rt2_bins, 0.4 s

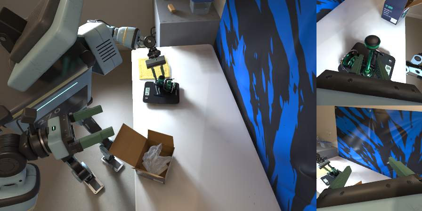R 417 11 514, 38 92 -7, 86 -33 40, 110. L 198 515 115, 66 -38 -65, -59 -80 -13, 36. Camera 690 -99 930, -37 45 -81, 77 64 0

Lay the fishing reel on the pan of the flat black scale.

0 128 128 128 128 128 128 0 111 137 170 128 129 128 110
